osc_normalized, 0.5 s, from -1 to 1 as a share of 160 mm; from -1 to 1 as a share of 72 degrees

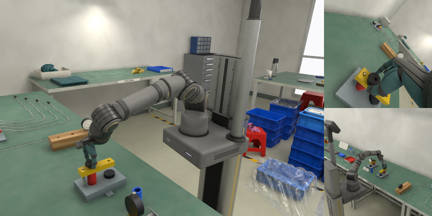R 582 92 909, 0 0 -100, 11 -99 0, 24, tips 14 14 104, 13 63 106, 6 38 53. Base. Camera 744 762 1324, -52 -79 -32, -84 54 3

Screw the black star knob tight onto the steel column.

[0.002, 0.005, 0.000, -0.001, 0.004, 0.724, 0.23, -0.006, -0.029, 0.000, -0.003, 0.042, 0.001, 0.000, -0.004, 0.048, 0.000, 0.000, 0.000]
